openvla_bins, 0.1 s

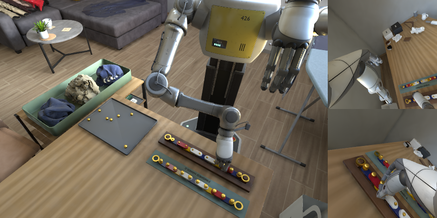R 264 248 906, 1 71 71, -23 69 -69, 2, tips 18 39 122, 18 67 123, 7 48 68, -11 47 61. L 256 -93 487, 1 71 71, 37 -66 65, 104, tips 9 10 133, 25 -112 135, 6 -113 135, -11 -113 131. Base. Camera 863, -1 -71 -71

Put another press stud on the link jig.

128 129 129 128 128 128 0 128 128 128 128 128 128 128 128 128 128 128 128 128 128 128 128 128 128 255 128 128 128 128 128 128 128 128 128 128 128 128 128 128 128
